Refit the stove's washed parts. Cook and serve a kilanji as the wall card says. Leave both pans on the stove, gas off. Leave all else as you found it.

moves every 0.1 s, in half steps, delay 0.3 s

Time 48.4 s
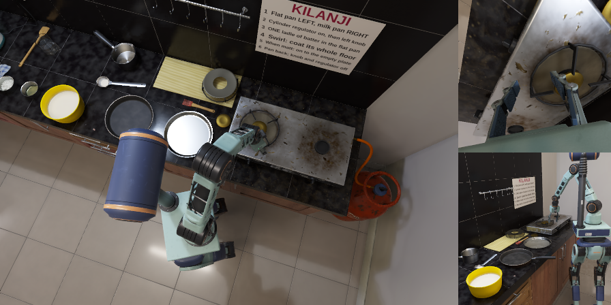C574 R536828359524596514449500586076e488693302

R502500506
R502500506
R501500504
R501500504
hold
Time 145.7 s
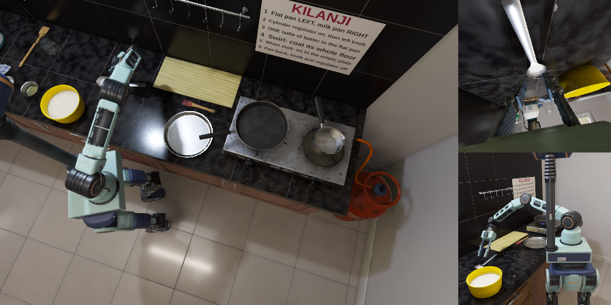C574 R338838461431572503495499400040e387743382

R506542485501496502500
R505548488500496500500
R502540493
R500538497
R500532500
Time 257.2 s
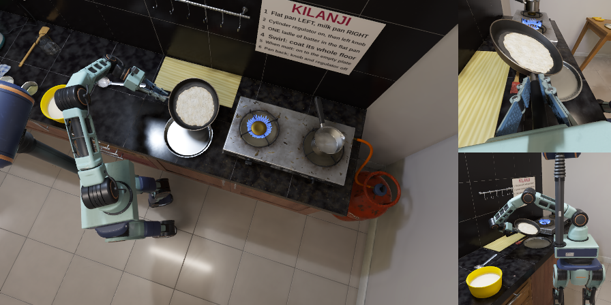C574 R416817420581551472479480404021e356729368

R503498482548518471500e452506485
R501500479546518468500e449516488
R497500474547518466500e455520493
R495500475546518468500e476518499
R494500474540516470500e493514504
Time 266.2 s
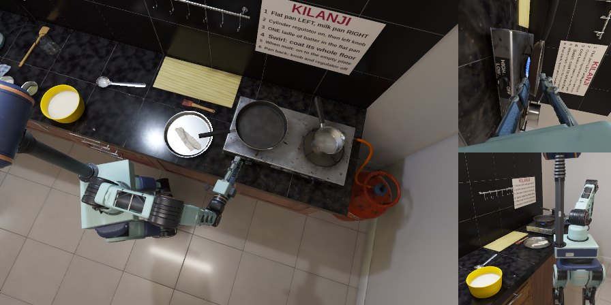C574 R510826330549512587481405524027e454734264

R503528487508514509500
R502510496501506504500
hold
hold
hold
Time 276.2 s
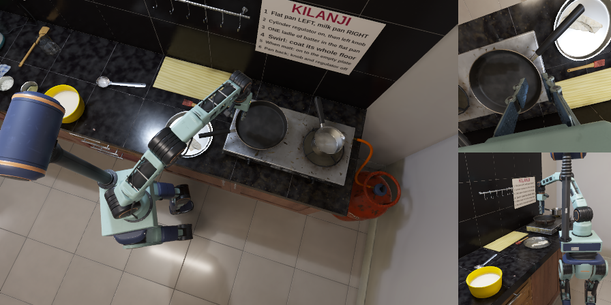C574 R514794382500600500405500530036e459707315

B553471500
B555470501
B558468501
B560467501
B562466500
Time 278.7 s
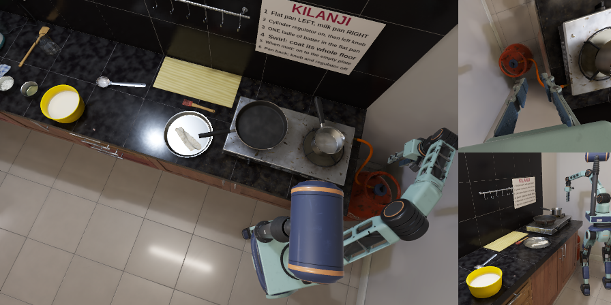C574 R687794328500600500405500530036e632707262

B532482501
B528484501
B524487500
B519489500
B515492500
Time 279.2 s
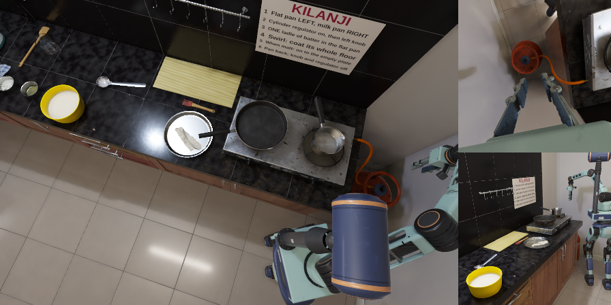C574 R708794322500600500404500530036e653707255

B511494500
B507497500
hold
hold
R500504500
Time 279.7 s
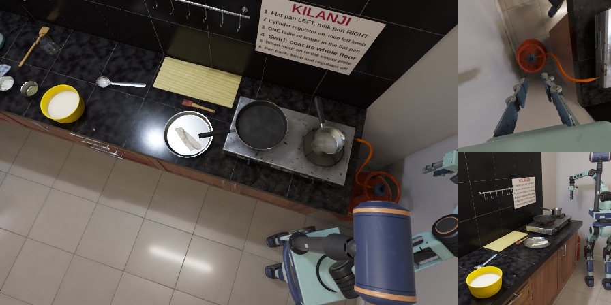C574 R718794319500600500404500530036e661707253

R502528499
R503558500
R504588502
R506608501
R506616501
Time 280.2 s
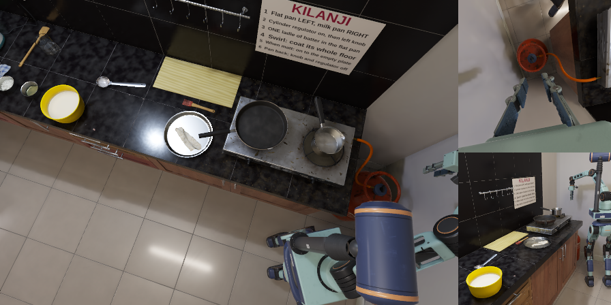C574 R718798319500600500404500530036e662709254

R506618501500502500500
R504620499
R506620501
R506616501
R507618499
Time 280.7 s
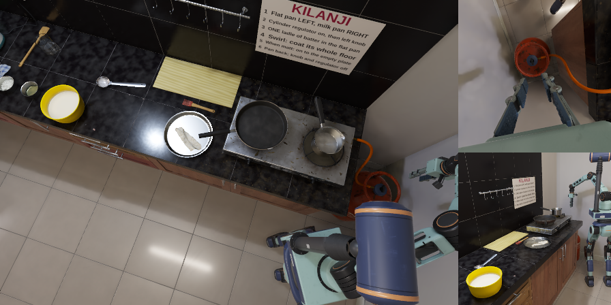C574 R719829319500600500405500530036e670720259

R507620499
R506620501502502499500
R506616501
R506608501
R503588500
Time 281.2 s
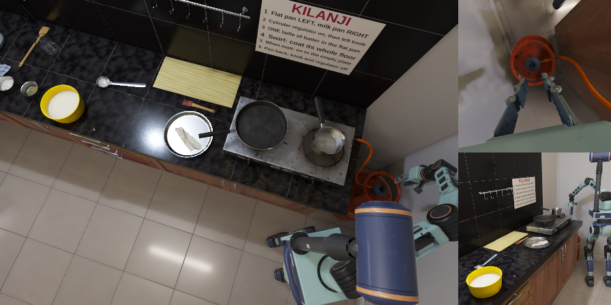C574 R721862319499600500405499530036e677739266

R503562500
R502532499
hold
R500500500
hold
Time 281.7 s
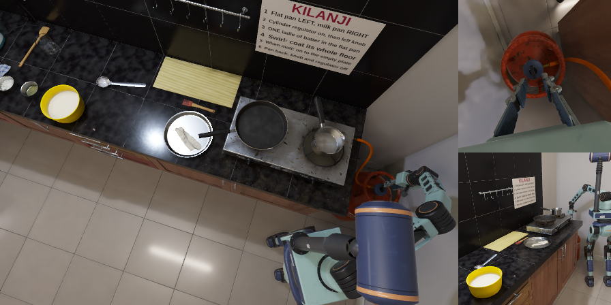C574 R722885318500600500405500531036e680755269

R500504500
R500524500
R503548500
R503560500
R500556500
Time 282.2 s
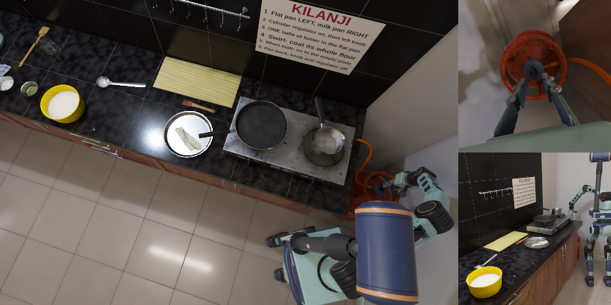C574 R722886318500600500405500531036e680757270

R500546500
R500536500
R500520500
hold
hold
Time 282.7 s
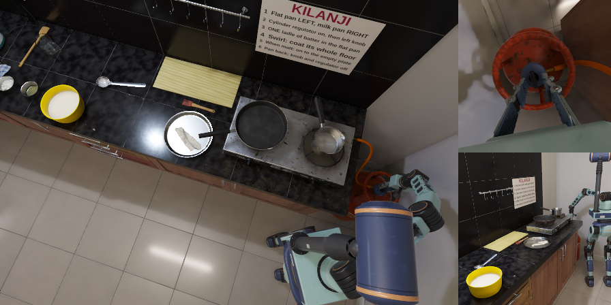C574 R722900318500600500405500531036e680769271

R501500502500500500472
hold
R498500501
hold
hold
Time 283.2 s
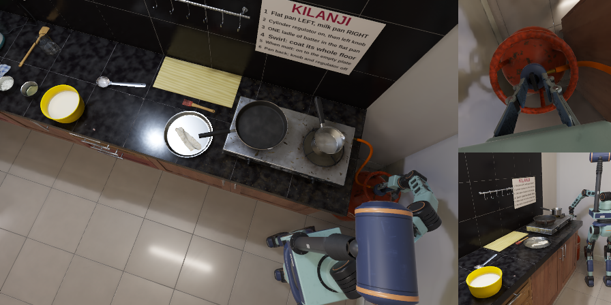C574 R722902318500600500405500531031e680770271

hold
hold
R496498501500502500496
hold
hold
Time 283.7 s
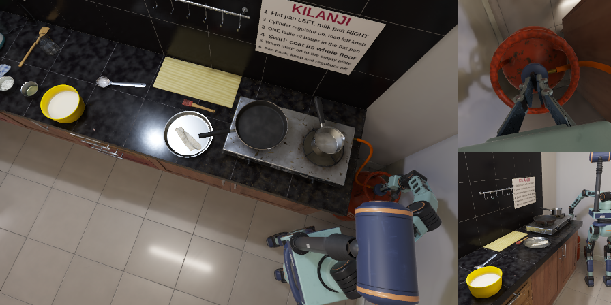C574 R722902318500600500405500530011e680770271

hold
hold
R497498503501514502500
R497498503501528502500
R497498503501542502500
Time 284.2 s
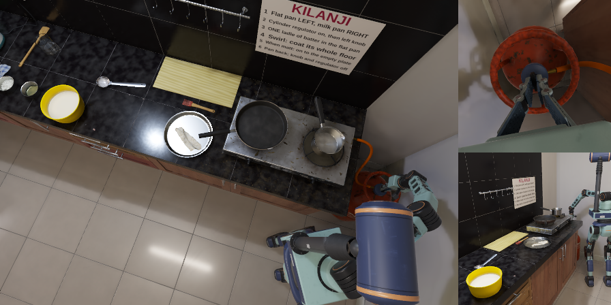C574 R722902318501600500405501530011e680770271

R497498503501554502500
R496498501501568502500
R496498501501580502500
R496498501500590503500
R497498500500596503500
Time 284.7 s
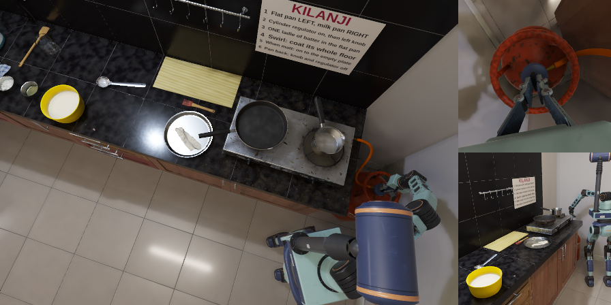C574 R722902318501600500420501560011e679769273

R497498500498594501500
R497498500498588501500
R497500500498574501500
R497500500498562501500
R497500500500548503500
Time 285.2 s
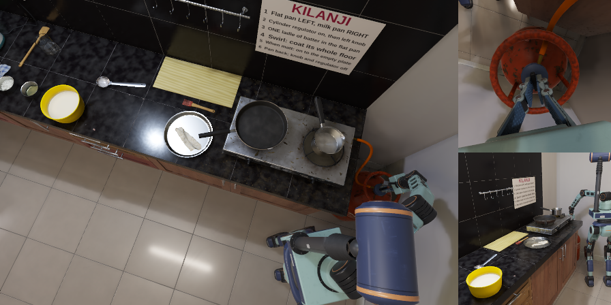C574 R722902318501600500488500599011e675769278

R497500500500536503500
R497500500500520503500
hold
hold
R497500500500504500522
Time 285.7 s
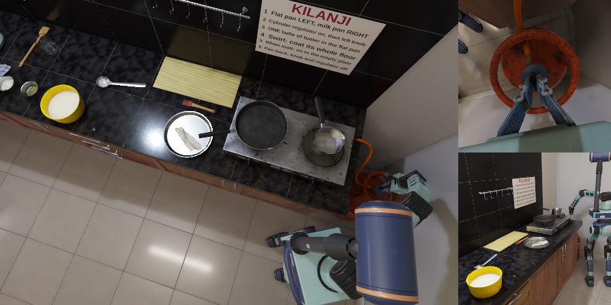C574 R722902318501600500532500595011e673769280

hold
hold
hold
hold
hold
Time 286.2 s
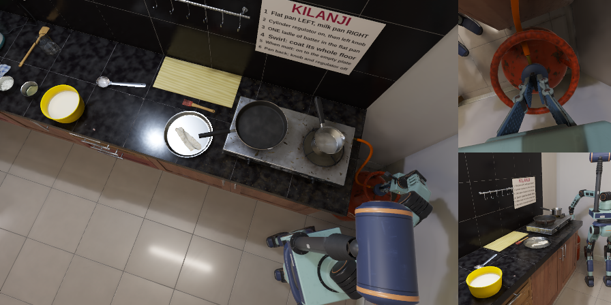C574 R722902319500600500533500594023e673769280

R500496500
R500476500
R500450500
R500420500
R499406498498500501540
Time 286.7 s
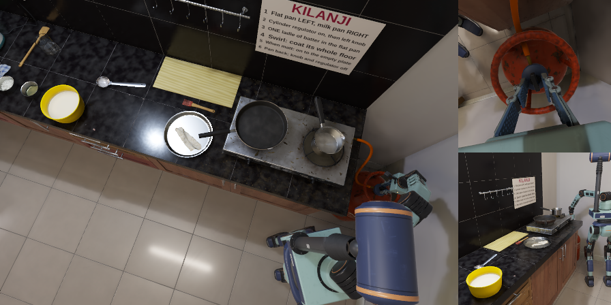C574 R722901318500600500534500594034e673767280

R500400500498500501540
R500404500498500501540
R499422498498500501540
R500444500500500500540
R500474500501500502534
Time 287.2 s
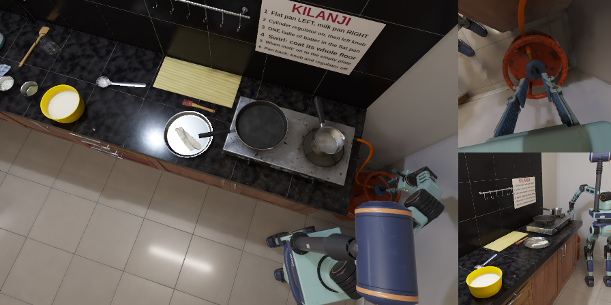C574 R722878319501600500534500594046e670746278

R500492500
R500500500498500501500
hold
hold
hold
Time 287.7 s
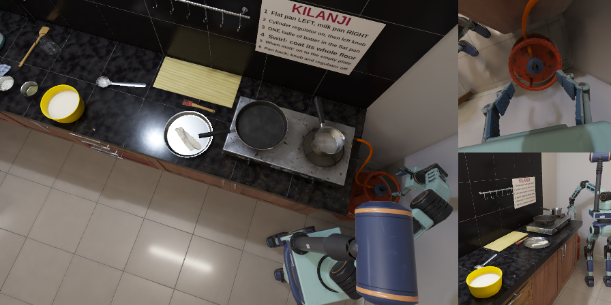C574 R722868318500600500534500594100e669741277

hold
R502502499
hold
hold
hold
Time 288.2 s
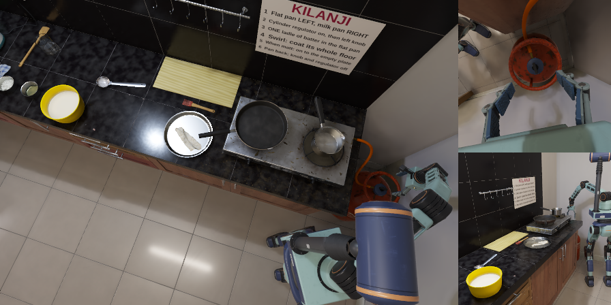C574 R722868318500600500534500594100e669741277

hold
hold
hold
hold
hold
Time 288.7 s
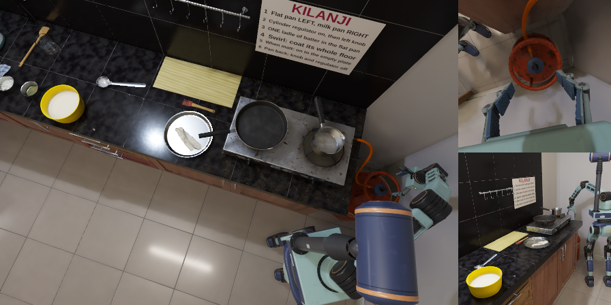C574 R722868318500600500534500594100e669741277

hold
hold
hold
hold
hold
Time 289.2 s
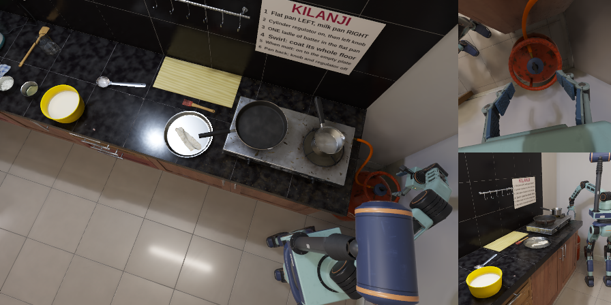C574 R722868318500600500534500594100e669741277

hold
hold
hold
hold
hold
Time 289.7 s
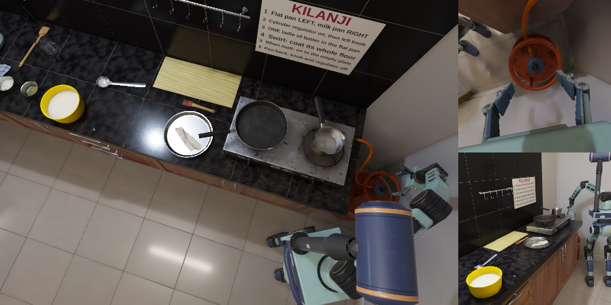C574 R722868318500600500534500594100e669741277

done
